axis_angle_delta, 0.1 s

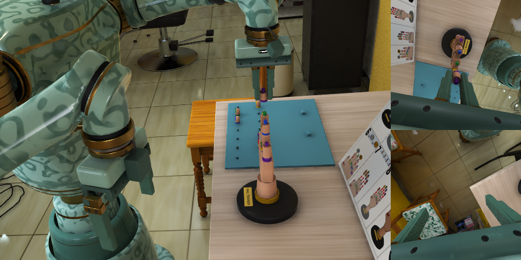R 440 -363 1045, 0 0 -100, 0 100 0, 110. L 548 51 1042, 0 0 -100, -96 -30 0, 16. Base. Camera 741 -744 1463, -36 77 -52, 93 36 -11

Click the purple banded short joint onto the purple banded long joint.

right position: 0.0 0.0 0.0; rotation: 0.95 -0.31 0.02 0.1
left position: 1.2 -4.0 -1.1; rotation: -0.45 -0.89 -0.10 0.6; gripper: 0.0
base: 0.0 0.0 0.0
